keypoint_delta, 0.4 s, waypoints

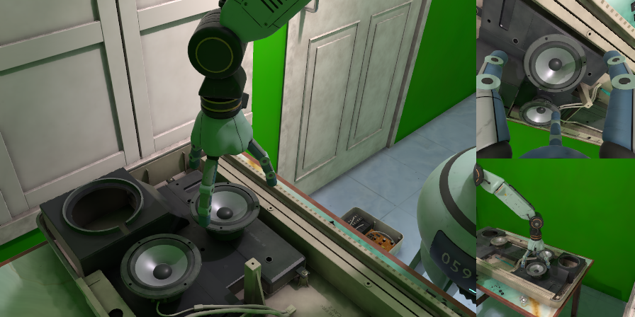R -21 507 580, 1 100 0, 65 -1 -76, 142, tips 0 -82 147, 71 41 147, -71 41 147. Camera 653, 0 61 79, 100 -1 0

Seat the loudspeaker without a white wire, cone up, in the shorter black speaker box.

R501508502498499500498501500i500500500
